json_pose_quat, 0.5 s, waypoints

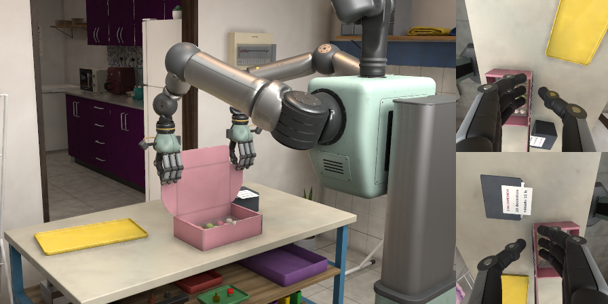R 655 -96 1058, 1 0 -100, -100 0 -1, 20, tips 0 -19 145, 23 18 146, 0 18 146, -23 18 146. L 656 211 1056, -1 1 -100, 100 -2 -1, 20, tips 0 20 145, 23 -18 147, 0 -18 147, -23 -18 146. Base. Camera -703 1094 1484, 75 -63 -21, -64 -77 1
{"right": {"position": [0.655, -0.096, 1.058], "rotation": [0.003, -0.706, 0.708, -0.005], "gripper": 0.020, "thumb": [0.000, -0.019, 0.145], "index": [0.023, 0.018, 0.146], "middle": [0.000, 0.018, 0.146], "ring": [-0.023, 0.018, 0.146]}, "left": {"position": [0.656, 0.211, 1.056], "rotation": [0.006, -0.713, -0.701, 0.001], "gripper": 0.020, "thumb": [0.000, 0.020, 0.145], "index": [0.023, -0.018, 0.147], "middle": [0.000, -0.018, 0.147], "ring": [-0.023, -0.018, 0.146]}, "base": [0.000, 0.000, 0.000]}

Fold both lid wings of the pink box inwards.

{"right": {"position": [0.654, -0.096, 1.043], "rotation": [0.004, -0.706, 0.709, -0.005], "thumb": [0.000, -0.020, 0.145]}, "left": {"position": [0.656, 0.211, 1.041], "rotation": [0.002, -0.716, -0.698, -0.001]}, "base": [0.000, 0.001, 0.000]}
